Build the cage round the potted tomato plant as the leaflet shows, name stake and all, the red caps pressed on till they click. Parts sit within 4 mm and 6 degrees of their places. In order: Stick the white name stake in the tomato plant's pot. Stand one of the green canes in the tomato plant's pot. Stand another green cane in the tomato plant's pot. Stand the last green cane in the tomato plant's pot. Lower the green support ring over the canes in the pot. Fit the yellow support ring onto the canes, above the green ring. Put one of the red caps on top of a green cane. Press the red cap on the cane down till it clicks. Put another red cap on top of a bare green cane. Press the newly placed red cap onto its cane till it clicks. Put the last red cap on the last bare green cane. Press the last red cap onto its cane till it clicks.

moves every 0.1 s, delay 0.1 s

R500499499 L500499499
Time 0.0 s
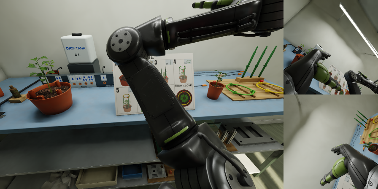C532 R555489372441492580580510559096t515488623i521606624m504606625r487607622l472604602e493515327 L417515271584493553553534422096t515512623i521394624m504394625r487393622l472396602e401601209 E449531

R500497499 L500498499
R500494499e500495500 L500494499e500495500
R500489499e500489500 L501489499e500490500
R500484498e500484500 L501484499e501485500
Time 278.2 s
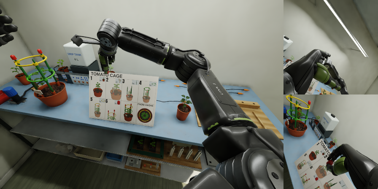C540 R456568378488599505462491592012t514533624i521559626m502562628r490540566l479539559e546545338 L438510301598493519520534408096t515512623i521394624m504394625r487393622l472396602e402596247 E470540

B547541500
R501498498 B550544500
B551545499
B552546499
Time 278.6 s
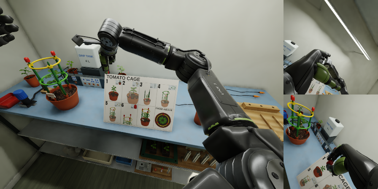C540 R457568378488599505462491592012t514533624i521559626m502562628r490540566l479539559e548545338 L439510301598493519520534408096t515512623i521394624m504394625r487393622l472396602e403596247 E470540

B551545500
B549543500
B545540500
B541537500
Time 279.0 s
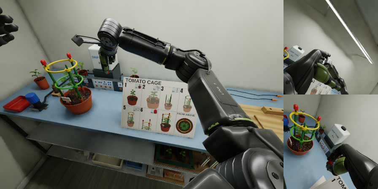C540 R457568378489599505462491592012t514533624i521559626m502562628r490540566l479539559e549545338 L439510300598492519520534408096t515512623i521394624m504394625r487393622l472396602e404596246 E470540

B536532500
B531526500
B525521500
B517515500
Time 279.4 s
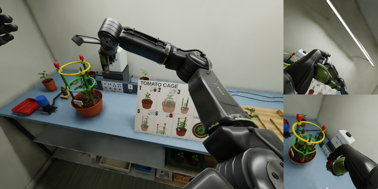C540 R458567378489599505462491592012t514533624i521559626m502562628r490540566l479539559e548545338 L439510300598492519520534408096t515512623i521394624m504394625r487393622l472396602e403596247 E470540

B510509500
hold
hold
hold
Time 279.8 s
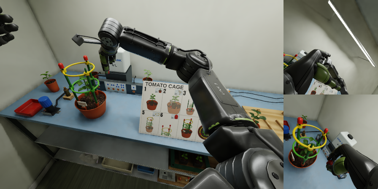C540 R458567377488599505462491592012t514533624i521559626m502562628r490540566l479539559e546545339 L440510300598493519520534408096t515512623i521394624m504394625r487393622l472396602e401596247 E470540

hold
hold
hold
hold
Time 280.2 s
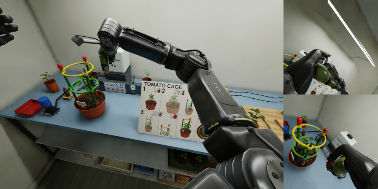C540 R457568378488599505462491592012t514533624i521559626m502562628r490540566l479539559e544545339 L439510301598493519520534408096t515512623i521394624m504394625r487393622l472396602e400596248 E470540

hold
hold
hold
R497495498
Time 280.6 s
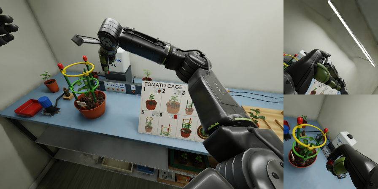C540 R457567378488599505462491592012t514533624i521559626m502562628r490540566l479539559e545545339 L439510300598493519520534408096t515512623i521394624m504394625r487393622l472396602e400596248 E470540

R491490498500499500500
R484481496500497500500
R477474494500496500500
R471472491501495500500
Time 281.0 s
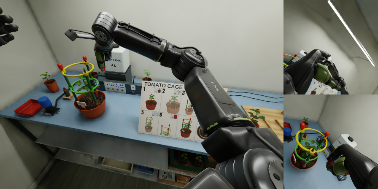C540 R452562377488599504459491591012t514533624i521559626m502562628r490540566l479539559e540543338 L439510301598493519520534408096t515512623i521394624m504394625r487393622l472396602e400596247 E470540

R467475490501494500500
R468483490500494500500
R471491490500495501500
R481498493501496501500
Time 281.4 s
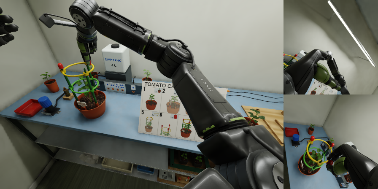C540 R438554373488599503452491587012t514533624i521559626m502562628r490540566l479539559e527537335 L439510300598493519520534408096t515512623i521394624m504394625r487393622l472396602e400596248 E470540

R490500496
hold
hold
hold
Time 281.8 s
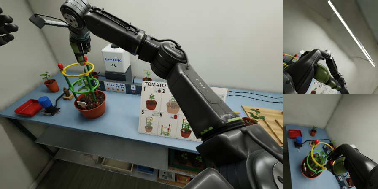C540 R434554372488599504450490586012t514533624i521559626m502562628r490540566l479539559e522537333 L439510300598493519520534408096t515512623i521394624m504394625r487393622l472396602e400596248 E470540

R501500499
hold
R501499499
hold
hold
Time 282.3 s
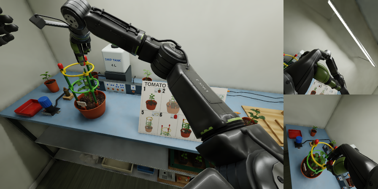C540 R434554372488599504450490586012t514533624i521559626m502562628r490540566l479539559e522537333 L439510300598493519520534408096t515512623i521394624m504394625r487393622l472396602e400596248 E470540

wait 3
R501503498504500500500
R500507497507500501500
R501510498508500501500e507505504
R501511499506500500500e506503502
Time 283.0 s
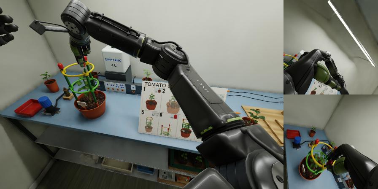C540 R434556372487599511450484585012t514533624i521559626m502562628r490540566l479539559e524538334 L439510300598493519520534408096t515512623i521394624m504394625r487393622l472396602e400596248 E470540

R501510499503500500500e502506502
R501508499e501506501
R501504499
hold
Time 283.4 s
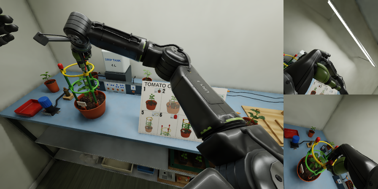C540 R433560372487598515450481584012t514533624i521559626m502562628r490540566l479539559e526540335 L439510300598493519520534408096t515512623i521394624m504394625r487393622l472396602e400596248 E470540

hold
hold
Rt500501500i500498499m500498499
Ri500499500m500499500
Rt500499500i500501500m500501500
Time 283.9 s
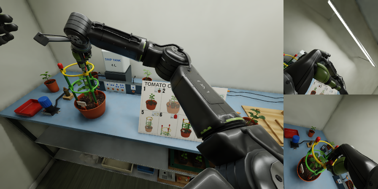C540 R434560372487598515450481584012t514533624i521559626m502562628r490540566l479539559e526540335 L439510300598493519520534408096t515512623i521394624m504394625r487393622l472396602e400596248 E470540

Rt500498500i499504500m500504500
Rt500496500i499505500m499505500
hold
Rt500499500i501503500m502502499
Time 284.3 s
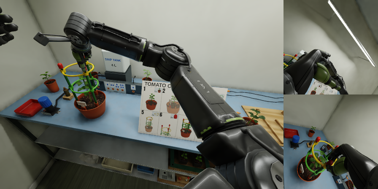C540 R434560372487598515450481584018t514530624i521563626m502565628r490540566l479539559e526540335 L439510300598493519520534408096t515512623i521394624m504394625r487393622l472396602e400596248 E470540

Rt501500500i502501499m503500498
Ri503500499m503499498
Rm503499499
R501498499m502499499
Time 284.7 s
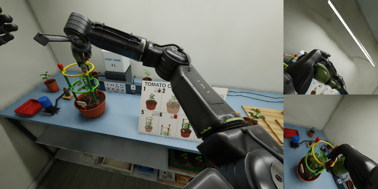C540 R434560372487598515450481584021t515529624i522565625m504566626r490540566l479539559e526540335 L439510300598493519520534408096t515512623i521394624m504394625r487393622l472396602e400596248 E470540

R502496500497500497500
R502495501494500495500
R502494502493500494500
R502494501494500494500
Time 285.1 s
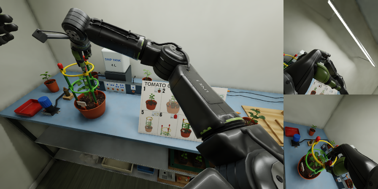C540 R434559372491599510449486585021t515529624i524565625m506565625r490540566l479539559e523538334 L439510300598493519520534408096t515512623i521394624m504394625r487393622l472396602e400596248 E470540

R502495500497500496500
R502498499499500498500
R502499500
hold
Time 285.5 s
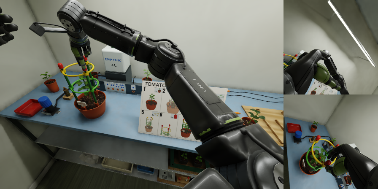C540 R435558372497600504448495586021t515529624i524565625m506565625r490540566l479539559e520536332 L439510300598493519520534408096t515512623i521394624m504394625r487393622l472396602e400596248 E470540

hold
R501500499t500504500i500496500m500495500
hold
Rt500504500i500496500m500495500
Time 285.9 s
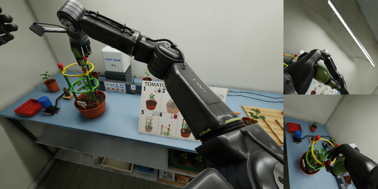C540 R434558373497600504448495586017t515531624i524563625m506563625r490540566l479539559e519536332 L439510300598493519520534408096t515512623i521394624m504394625r487393622l472396602e400596248 E470540

Rt500504500i500495500m500495500
Rt500504500
Rt500503499i500499499m500498499
R501500500t501511496i499497498m500495497r500500498l500500499
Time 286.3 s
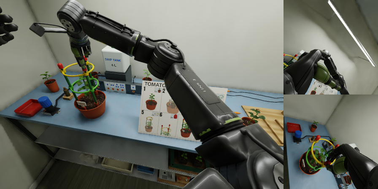C540 R434558373497600504449495586010t515533625i524558625m506559626r490540566l479539559e519536332 L439510300598493519520534408096t515512623i521394624m504394625r487393622l472396602e400596248 E470540

Rt502519492i498493497m500491495r500500497l500500497
Rt502521492i498491497m499489495l501500497
Rt501516495i499493498m499489495r500500497
Rt500511496i499495498m499490495r500500497l501501498
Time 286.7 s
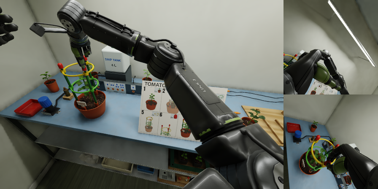C540 R434558373497600504449495586007t516536623i523558625m506560626r490540563l479539557e519536332 L439510301598493519520534408096t515512623i521394624m504394625r487393622l472396602e400596248 E470540

R501501499t501513495i499494498m500489495l500500498
R501503500t501512496i499495498m500491495r500500497l500500498
R501506500t501513495m500490495l500500498
R502508501t501515495i499494498m499489495r500501497l500501498
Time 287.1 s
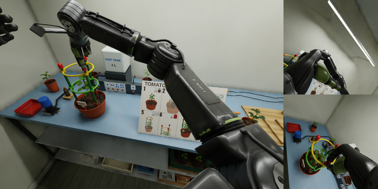C540 R434559373497600505448494586008t515536623i523557624m506560625r490540559l479540554e519536332 L439510301598493519520534408096t515512623i521394624m504394625r487393622l472396602e400596248 E470540

R501510501t501518494i499493498m499488495l500501498
R501512501t502519493m499488494
R501513501r500501499l500501499
R501515502t502519493i498493497m500489495l500501499
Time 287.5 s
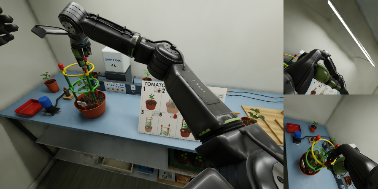C540 R434559374496600506448493585007t515536623i524557625m505560625r490541557l479541552e519537333 L439510301598493519520534408096t515512623i521394624m504394625r487393622l472396602e400596249 E470540

R501516502
R501517501r499501499
R501517501
hold
R501513500
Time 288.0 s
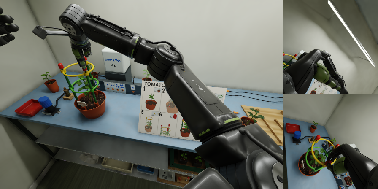C540 R433559375496600506449492585007t515537623i523558624m505561625r490542556l478542551e519538334 L439510301598493519520534408096t515512623i521394624m504394625r487393622l472396602e400596249 E470540

R502508499
R502504499498500499500
R502500498
R502498497
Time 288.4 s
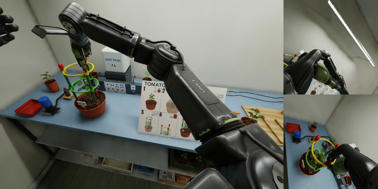C540 R434559374496600505449494586007t515537623i523558624m505561625r490542556l478542551e519537333 L439510301598493519520534408096t515512623i521394624m504394625r487393622l472396602e400596248 E470540

R502497497
R502496498
R502495498t502511496i499495498m501491496r500501499
hold
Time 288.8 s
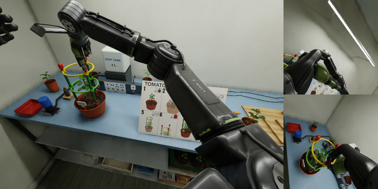C540 R434559373497600504449495586006t515538623i523558624m505561626r490542556l478542551e519537332 L439510301598493519520534408096t515512623i521394624m504394625r487393622l472396602e400596248 E470540

R501497499r500501500
hold
hold
hold
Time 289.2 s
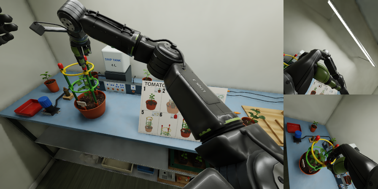C540 R434558373497600504448495586007t515537623i523558624m506561626r490543556l478542551e519536332 L439510300598493519520534408096t515512623i521394624m504394625r487393622l472396602e400596248 E470540

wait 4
R501501499
R501502499
R502502499
hold
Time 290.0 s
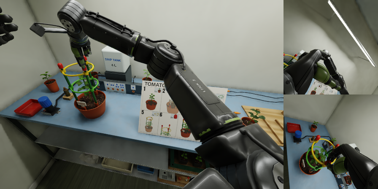C540 R434559373497600504448495586007t515537623i523558624m506561626r490543556l478542551e519537332 L439510300598493519520534408096t515512623i521394624m504394625r487393622l472396602e400596248 E470540

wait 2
Rt501506498i500498499m500495498
Rt499500500i500499500m500499500
Rt500498500i500502500m500502500
Rt500496500i500504500m500505500
R501499499t500489500i500512500m500511499r500499502l500499501
Rt500477501i500525501m500522500r500500504l501497503
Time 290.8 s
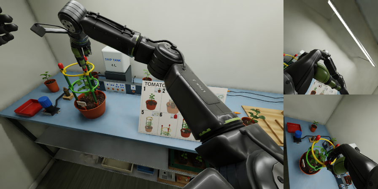C540 R434559373497600504448495586012t515534623i524560624m506563626r490543556l478542551e519537332 L439510300598493519520534408096t515512623i521394624m504394625r487393622l472396602e400596248 E470540

Rt500473501i500526501m500524500r500499504l501498505
Rm500516500r500497504l500499503
Rr500498504l500500502
Rr500499505l500501503
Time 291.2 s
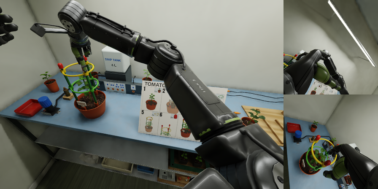C540 R434559373497600504449495586065t515508625i524587625m506588626r490541561l478539555e519537332 L439510300598493519520534408096t515512623i521394624m504394625r487393622l472396602e400596248 E470540

hold
Rl501500502
Rr500500501
Rl500500501
R501498499l500500501
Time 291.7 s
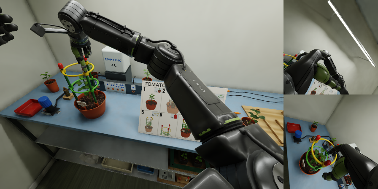C540 R434559373497600504448495586070t515504624i524589625m506589625r490540566l479539558e519537332 L439510300598493519520534408096t515512623i521394624m504394625r487393622l472396602e400596248 E470540

R501495499
R502488498
R503480498
R506475498502500501500
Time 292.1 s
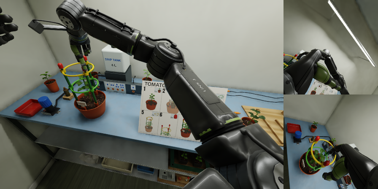C540 R435555373497600504448495586070t515504624i524589625m506589625r490540566l478539559e519536332 L439510300598493519520534408096t515512623i521394624m504394625r487393622l472396602e400596248 E470540

R512474499503499502500e510488500
R523480501504499503500e525492506
R533487503506498504500e536501512
R541494505506498504500e545509513
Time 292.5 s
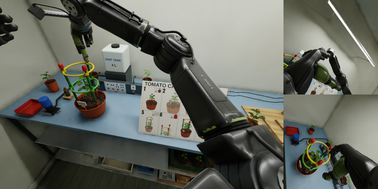C540 R441546373493599509448489584070t515504624i524589625m506589625r490540566l478539559e524531333 L439510300598493519520534408096t515512623i521394624m504394625r487393622l472396602e401596248 E470540

R545499505505498503500e548510510
R547501505504498503500
R547501505504499503500
R546502505505499503500
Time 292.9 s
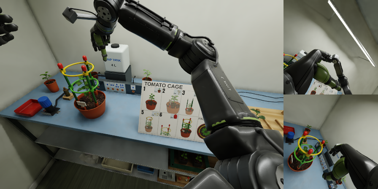C540 R459546376488598517446479582070t515504624i524589625m506589625r490540566l478539559e545535337 L439510300598493519520534408096t515512623i521394624m504394625r487393622l472396602e400596248 E470540

R543503504505498503500
R536502504505498503500
R526501503504499502500
R514500501502499501500
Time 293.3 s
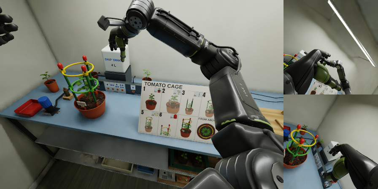C540 R476547379483595524446470579070t515504624i524589625m506589625r490540566l478539559e564542336 L439510301598493519520534408096t515512623i521394624m504394625r487393622l472396602e400596248 E470540

hold
R500499498
hold
hold
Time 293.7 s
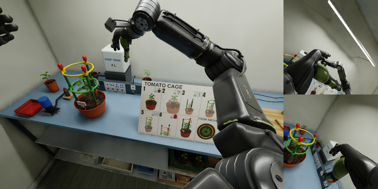C540 R479548379482595525445469578070t515504624i524589625m506589625r490540566l478539559e568543336 L439510301598493519520534408096t515512623i521394624m504394625r487393622l472396602e400596248 E470540

hold
hold
hold
hold
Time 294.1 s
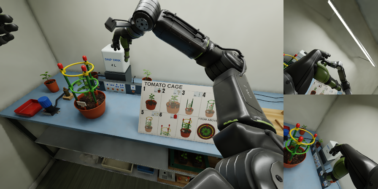C540 R479547379482595525445469578070t515504624i524589625m506589625r490540566l478539559e568543336 L439510301598493519520534408096t515512623i521394624m504394625r487393622l472396602e400596248 E470540

hold
hold
hold
hold
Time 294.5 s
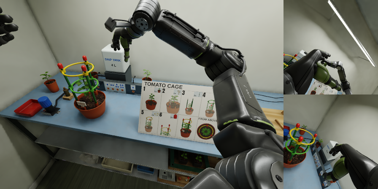C540 R479547379482595525445469578070t515504624i524589625m506589625r490540566l478539559e568543336 L439510301598493519520534408096t515512623i521394624m504394625r487393622l472396602e400596248 E470540

done
